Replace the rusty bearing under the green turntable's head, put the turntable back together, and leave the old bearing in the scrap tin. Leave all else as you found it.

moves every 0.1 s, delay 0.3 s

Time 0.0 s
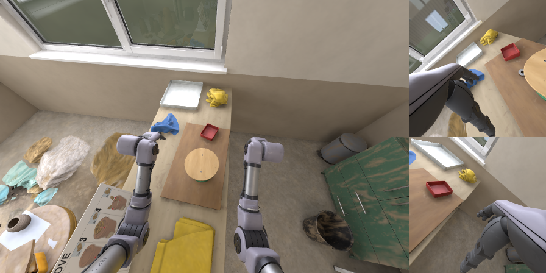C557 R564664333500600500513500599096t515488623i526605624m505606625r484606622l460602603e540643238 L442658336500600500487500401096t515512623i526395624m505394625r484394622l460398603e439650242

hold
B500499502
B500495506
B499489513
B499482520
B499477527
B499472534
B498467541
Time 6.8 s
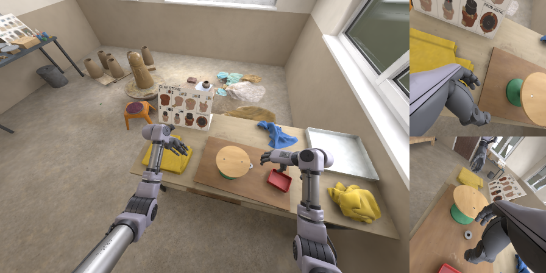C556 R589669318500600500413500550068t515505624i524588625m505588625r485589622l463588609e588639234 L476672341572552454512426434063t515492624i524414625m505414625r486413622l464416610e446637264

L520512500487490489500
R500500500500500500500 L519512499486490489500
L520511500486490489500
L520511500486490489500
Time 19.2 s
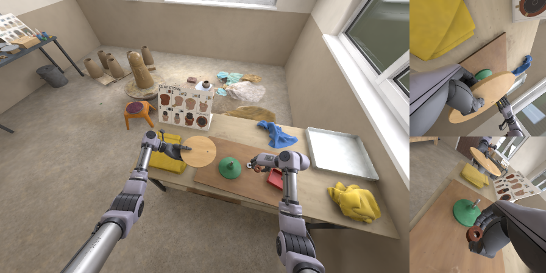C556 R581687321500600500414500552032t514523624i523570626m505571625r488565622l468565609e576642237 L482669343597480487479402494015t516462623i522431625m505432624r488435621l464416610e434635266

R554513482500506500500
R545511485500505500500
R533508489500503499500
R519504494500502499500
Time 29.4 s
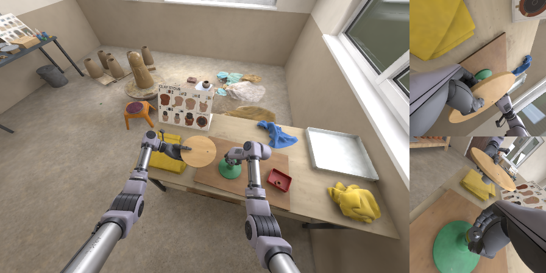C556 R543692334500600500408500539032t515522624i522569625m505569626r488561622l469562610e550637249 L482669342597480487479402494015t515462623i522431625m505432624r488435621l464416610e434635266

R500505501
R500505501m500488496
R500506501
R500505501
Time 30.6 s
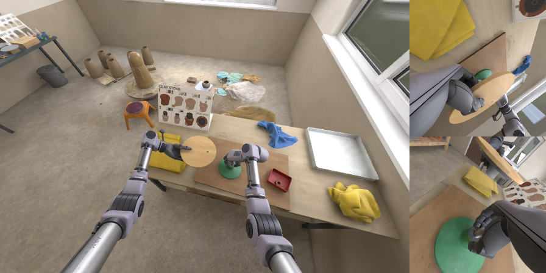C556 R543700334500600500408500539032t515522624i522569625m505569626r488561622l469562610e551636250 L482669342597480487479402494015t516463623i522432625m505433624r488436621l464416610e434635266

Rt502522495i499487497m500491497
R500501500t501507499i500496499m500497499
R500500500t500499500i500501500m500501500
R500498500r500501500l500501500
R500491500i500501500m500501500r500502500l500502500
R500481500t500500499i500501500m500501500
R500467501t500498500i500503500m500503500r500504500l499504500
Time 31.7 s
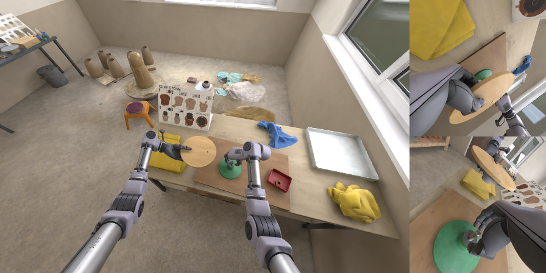C556 R543690334500600501408500540038t515519624i523572626m505572626r488564622l468566610e550637249 L482669342597480487479402494015t516463623i522432625m505433624r488436621l464416610e434635266

R549486480r499511500l498508500 L534502495
R555494477t500497500 L542503494
R555494477 L547502493
R556494476 L550502494
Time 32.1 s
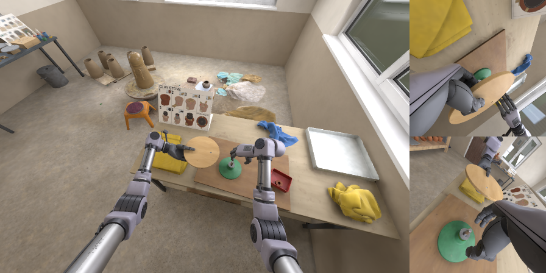C556 R554677329500600501408500540059t515510624i524584626m505584626r486581622l464583610e555639247 L488670342597480487479402494015t516463623i522432625m505433624r488436621l464416610e437636265

R555493477 L551503494
R554494478 L549503493
R551494479 L548503493
R541496483 L545503494t505461477
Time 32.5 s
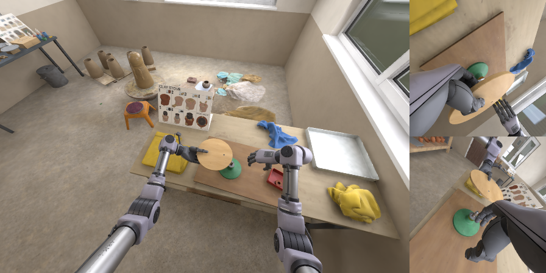C556 R576674320500600500408500539062t515508624i524585626m505586626r486585622l464585610e574641239 L507671339597480487479402494015t516463623i522432625m505433624r488436621l464416610e449639262

R529497488 L540502495
R514498495 L528500497
L517500499
L508500499
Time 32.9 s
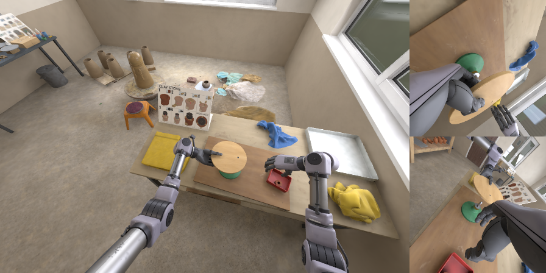C556 R595672312500600500408500539062t515508624i524585626m505586626r486585622l464585610e592638231 L526674336597479486478403494015t516463623i522432625m505433624r488436621l464416610e461637261

hold
hold
hold
L500498501500500498500
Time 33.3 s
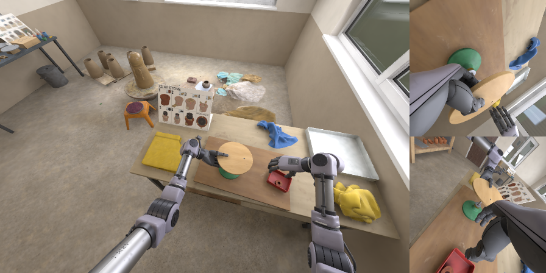C556 R597672311500600500408500539062t515508624i524585626m505586626r486585622l464585610e596637229 L533674335597480487479402494015t516463623i522432625m505433624r488436621l464416610e467636261

L500500501501500496500
L499502502502500494500
L499503502501500495500
L500503501
L501503501
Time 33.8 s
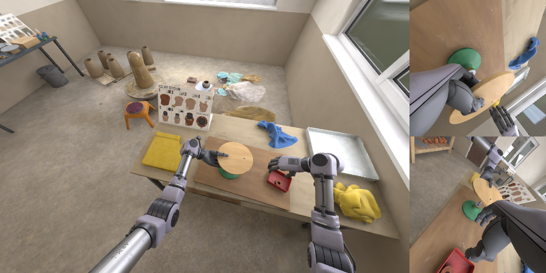C556 R597672311500600500408500539062t515508624i524585626m505586626r486585622l464585610e596637229 L533674335597478486477403494015t516463623i522432625m505433624r488436621l464416610e466636261

L501504501
L500504501
L500504500
L500504500
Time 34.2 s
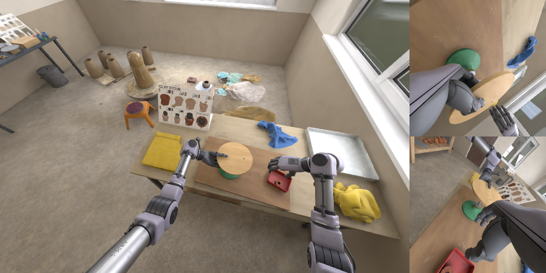C556 R597672311500600500408500539062t515508624i524585626m505586626r486585622l464585610e596637229 L532676335596475486474404493016t516463623i522432625m505433624r488436621l464416610e465635263

L501504501
L501504501
L501503501
L500504500
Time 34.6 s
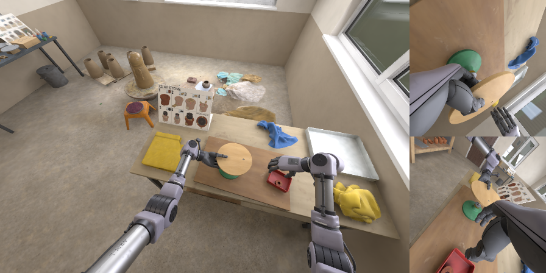C556 R597672311500600500408500539062t515508624i524585626m505586626r486585622l464585610e596637229 L532679335596475486474404493015t516463623i522432625m505433624r488436621l464416610e465634264

L500504500
L501504501
L501503501t504460477m500515494
L501504501
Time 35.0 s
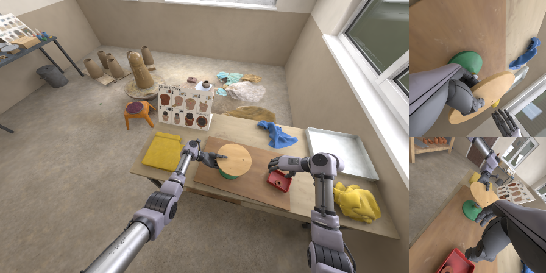C556 R597672311500600500408500539062t515508624i524585626m505586626r486585622l464585610e596637229 L532681336596475486474404493015t516463623i522432625m505433624r488436621l464416610e465632266

L500504500
L501504501
L501503501
L500502501
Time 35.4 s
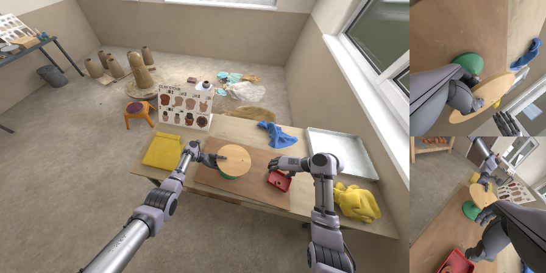C556 R597672311500600500408500539062t515508624i524585626m505586626r486585622l464585610e596637229 L532683336596475486474404493016t514463624i522432625m505433624r488436621l464416610e465630269

L500501500e500489510
L499501499t507460476r501508497e500495504
L499501499e499502498
Le499504496
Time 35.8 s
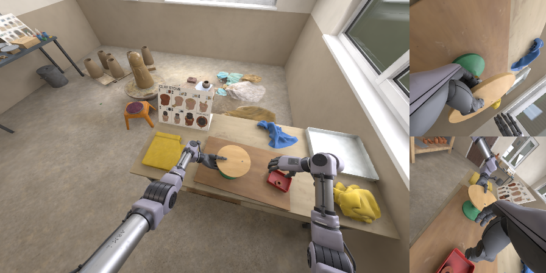C556 R597672311500600500408500539062t515508624i524585626m505586626r486585622l464585610e596637229 L532686336596475486474404493016t514463624i522432625m505433624r488435621l464416610e465623275

hold
hold
L499500500500500500500t505468484i498521493m500511496r500506498e500494504
L498500500t501488496i500507498m500504499r500502499e500490508
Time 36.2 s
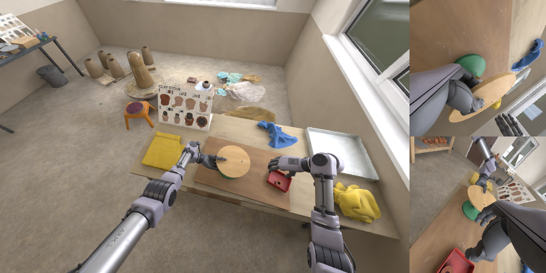C556 R597672311500600500408500539062t515508624i524585626m505586626r486585622l464585610e596637229 L532686335596475486474404492016t514463624i522432625m505433624r488435621l464416610e465624274

Lt500501500i500499500m500499500r500499500
R500500500 L497500500l500499500
L497500500t499501500m500499500r500499500l500500501
L496500500i500501500r500499500l500499500
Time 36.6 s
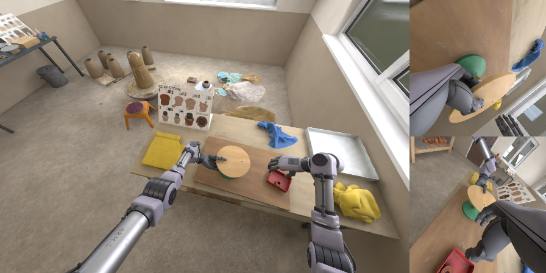C556 R598672311500600500408500539062t515508624i524585626m505586626r486585622l464585610e596637229 L532687335596476487475404492016t515464624i522432625m505433624r488435621l464416610e465622276

L490501502t500503500i500499500m500498500r500497500l499497499
L482501504t500510500i501494500m500493500r499493500l498492498e490508497
L470501505t501517500i501489500m500488500r499490501l498492498e484517492
L461501506500501500500t501517500i501487500m500487500r499488501l498490496e478515493
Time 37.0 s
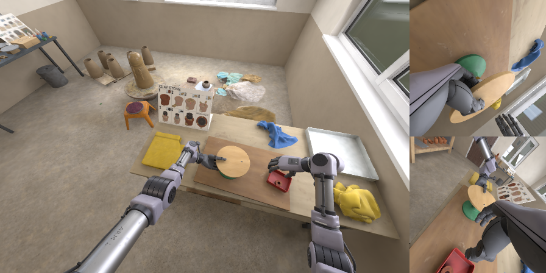C556 R598672311500600500408500539062t515508624i524585626m505586626r486585622l464585610e596637229 L531687335596475486474404492021t514465624i523429625m505430624r487433621l464416611e464621277

L455501506t501515500i501488500m500488501r499488501l497488495e475509498
L455499507t500513500i501489500m500489501r499488500l498489495e475504502
L461493506t500512500i501489500m500489500r499489500e477512491
L466487505t500512500i501489500m500489500r499489500e479519483
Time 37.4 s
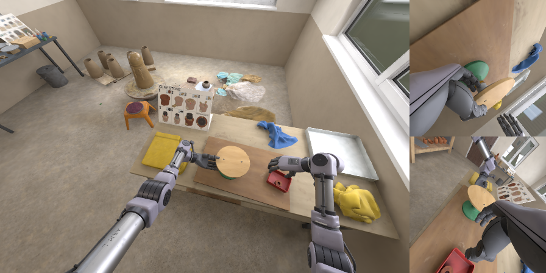C556 R598672311500600500408500540062t515508624i524585626m505586626r486585622l464585610e596637229 L520687337596475486474404492046t515480624i524419625m505419624r487423622l463409608e458626275

L472479503t500509500m500492500r499492500e480521479
L474468503t500506500i500497500m500496500r500496500
L479463503i500501500m500499500r500500499
L485469502i500502500m500502500r500501500
